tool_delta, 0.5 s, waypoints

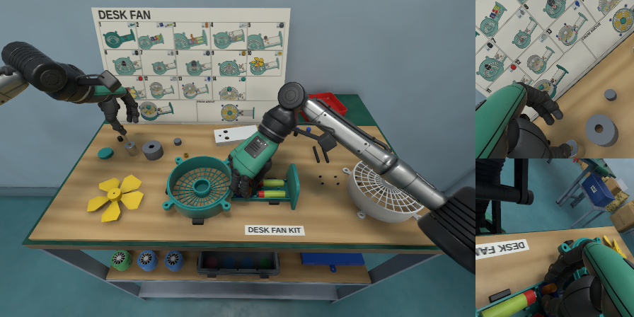R 28 423 280, -4 100 1, -77 -3 -63, 15, tips 15 32 125, 24 62 125, 6 61 125, -10 41 61, -22 41 54. L -282 350 426, 1 100 0, -15 0 -99, 34, tips 15 -22 125, 24 -71 126, 6 -71 125, -10 -40 66, -22 -39 60. Base. Head 0 40. Camera 469, 0 75 66, 100 0 0

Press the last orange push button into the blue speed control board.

R500514480502503500501t500500500i499499500m501500500r500499505l500499504 L500500500500500500501t500500500i500500500m500500500r500500500l500500500 B500500500
